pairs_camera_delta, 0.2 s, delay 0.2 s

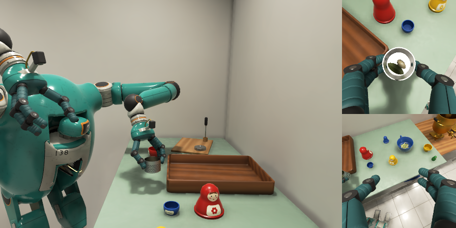R -248 14 510, 66 75 -10, -31 15 -94, 79, tips 0 -49 145, 12 48 147, -12 47 147. L -68 171 832, 32 90 -29, -79 8 -61, 50, tips 0 34 145, 12 -34 146, -12 -33 147. Base. Camera 404, 2 -99 -16

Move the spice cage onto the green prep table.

R: position x=+0 y=+0 z=+0 rotation rx=+0.0 ry=-0.1 rz=+0.0 grip=+1 thumb thumb_x=+0 thumb_y=+0 thumb_z=+0 index index_x=+0 index_y=+0 index_z=+0 middle middle_x=+0 middle_y=+0 middle_z=+0 | L: position x=-38 y=+53 z=-19 rotation rx=-0.4 ry=+5.6 rz=+1.1 grip=-15 thumb thumb_x=+0 thumb_y=-16 thumb_z=-3 index index_x=+0 index_y=+11 index_z=-3 middle middle_x=+0 middle_y=+13 middle_z=-2 | base forward=+0 left=+0 turn_left=+0.0
